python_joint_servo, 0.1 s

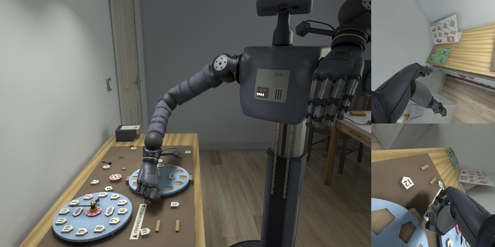R joints 27 57 -54 101 50 -36 -17, 513 -270 42, 24 -18 -96, 61 79 0, 13, tips 18 27 107, 17 66 108, 6 44 63, -9 41 57, -21 41 52. L joints 89 64 -55 122 76 -98 52, 476 268 455, 0 0 -100, -100 0 0, 96, tips 15 12 123, 21 -106 124, 4 -106 125, -12 -107 122, -28 -104 102. Torso joints 807. Base. Camera 1042 403 607, -71 -64 -30, -66 75 -2
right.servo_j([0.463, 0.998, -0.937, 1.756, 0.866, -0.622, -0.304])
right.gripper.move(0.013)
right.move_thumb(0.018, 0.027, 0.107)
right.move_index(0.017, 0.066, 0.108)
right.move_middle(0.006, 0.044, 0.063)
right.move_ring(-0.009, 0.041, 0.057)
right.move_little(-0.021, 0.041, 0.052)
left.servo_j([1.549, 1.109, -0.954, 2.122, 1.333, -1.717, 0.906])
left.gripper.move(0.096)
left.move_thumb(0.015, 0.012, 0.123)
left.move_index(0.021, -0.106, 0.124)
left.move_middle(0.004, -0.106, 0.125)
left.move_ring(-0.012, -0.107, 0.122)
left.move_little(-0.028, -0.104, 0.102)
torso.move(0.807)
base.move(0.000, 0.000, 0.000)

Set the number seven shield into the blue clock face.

right.servo_j([0.324, 1.081, -0.866, 1.934, 0.684, -0.649, -0.083])
right.gripper.move(0.000)
right.move_thumb(0.018, 0.031, 0.104)
right.move_index(0.018, 0.059, 0.105)
right.move_middle(0.006, 0.045, 0.063)
right.move_ring(-0.010, 0.042, 0.057)
right.move_little(-0.021, 0.041, 0.051)
left.servo_j([1.550, 1.110, -0.954, 2.123, 1.333, -1.718, 0.907])
